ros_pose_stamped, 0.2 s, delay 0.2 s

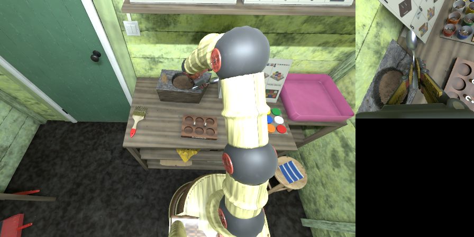R 721 55 990, 39 -36 -85, -89 -39 -25, 8. Base. Head 2 60. Camera 46 196 1716, 50 1 -87, 3 -100 0
pose: {position: {x: 0.7205, y: 0.0554, z: 0.9903}, orientation: {x: 0.787, y: -0.553, z: 0.273, w: 0.034}}
gripper: {position: 0.0085}
base: {forward: 0.0000, left: 0.0000, turn_left: 0.000}
head: {pan: 0.031, tilt: 1.040}

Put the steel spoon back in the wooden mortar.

pose: {position: {x: 0.7352, y: 0.0885, z: 0.9901}, orientation: {x: 0.858, y: -0.436, z: 0.255, w: 0.095}}
gripper: {position: 0.0000}
